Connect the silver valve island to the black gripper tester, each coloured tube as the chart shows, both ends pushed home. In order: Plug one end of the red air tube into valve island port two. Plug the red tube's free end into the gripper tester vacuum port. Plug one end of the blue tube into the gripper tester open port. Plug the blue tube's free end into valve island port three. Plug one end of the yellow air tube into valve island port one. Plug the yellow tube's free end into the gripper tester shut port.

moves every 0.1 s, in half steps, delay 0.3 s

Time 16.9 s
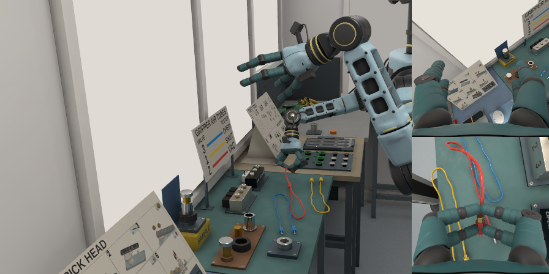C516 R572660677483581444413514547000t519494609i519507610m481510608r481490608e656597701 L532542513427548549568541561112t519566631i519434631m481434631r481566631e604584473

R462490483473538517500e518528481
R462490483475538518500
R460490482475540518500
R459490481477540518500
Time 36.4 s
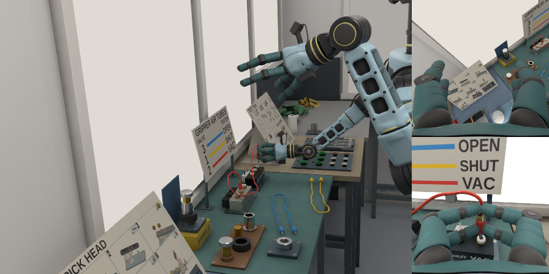C516 R544653722403505522522500597000t519494609i519508609m481510608r481490608e654601697 L532542513427548549568541561112t519566631i519434631m481434631r481566631e604584473

R497506500
R499506502
R500506500
R502506501
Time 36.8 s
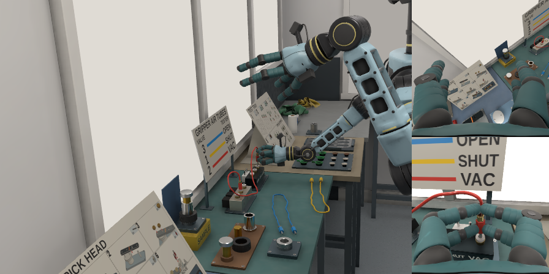C516 R543655722403505522522500597000t519494609i519508609m481510608r481490608e653602696 L532542513427548549568541561112t519566631i519434631m481434631r481566631e604584473

R503508500
R503510500
hold
hold
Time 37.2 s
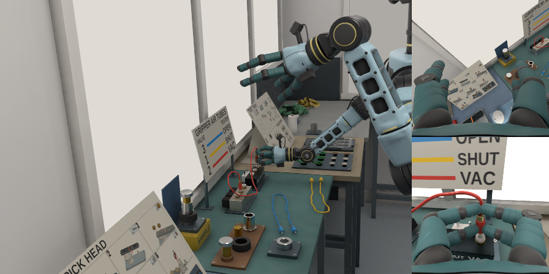C516 R543656722403505523523500597000t519494609i519508609m481510608r481490608e652603695 L533542513427548549568541561112t519566631i519434631m481434631r481566631e604584473

hold
hold
R502508501
R502514501
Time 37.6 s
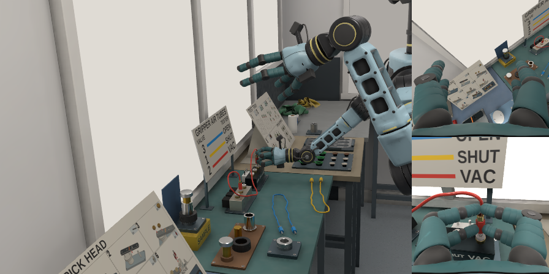C516 R543657722403505523523500597000t519494609i519508609m481510608r481490608e651603695 L532542513427548549568541561112t519566631i519434631m481434631r481566631e604584473

R502520501
R503520500
R503520500
R502522501
